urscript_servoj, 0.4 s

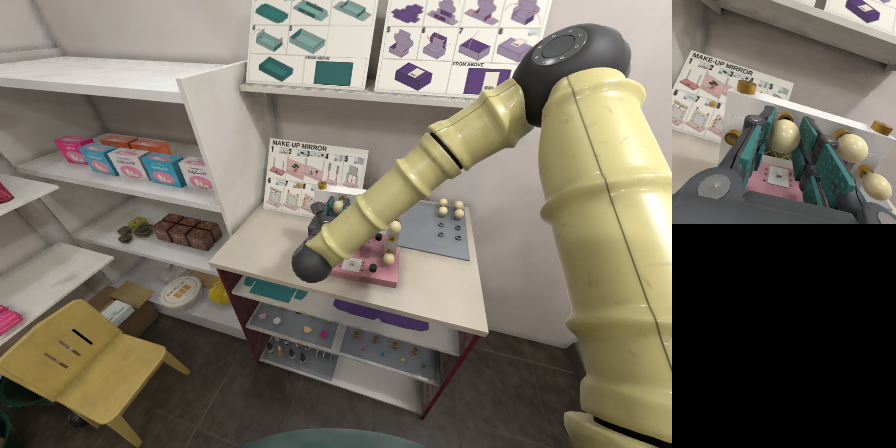R joints 121 8 48 124 29 100 138, 734 30 249, 98 -19 -9, -19 -98 1, 32. Torso joints 677. Base. Camera 136 4 676, 78 4 -63, 5 -100 0
servoj([2.1082, 0.1394, 0.8364, 2.1589, 0.5098, 1.7525, 2.4092])
rq_move(183)
set_torso([0.677])
set_base([0.000, 0.000, 0.0000])

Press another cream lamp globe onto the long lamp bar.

servoj([2.1066, 0.1411, 0.8338, 2.1592, 0.5071, 1.7521, 2.4104])
rq_move(205)
set_base([0.000, 0.000, -0.0004])
